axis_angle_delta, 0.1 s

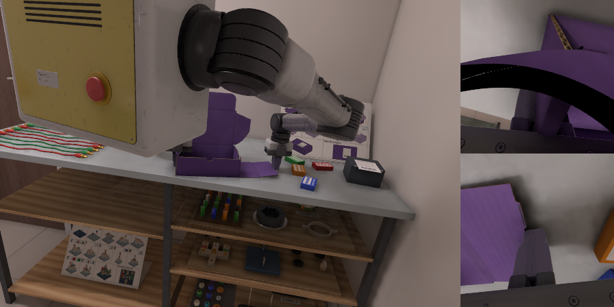R 611 -184 24, 0 0 -100, 53 -85 0, 0. L 409 135 22, 0 0 -100, 54 -84 0, 9. Base. Camera -369 -392 415, 87 36 -34, 41 -90 10

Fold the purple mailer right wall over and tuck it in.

right position: -0.4 0.5 1.0; rotation: 0.85 0.52 -0.01 8.6; gripper: 0.5
left position: -0.2 0.2 -0.9; rotation: 0.69 0.44 0.57 0.1; gripper: 0.7
base: 0.0 0.0 0.0
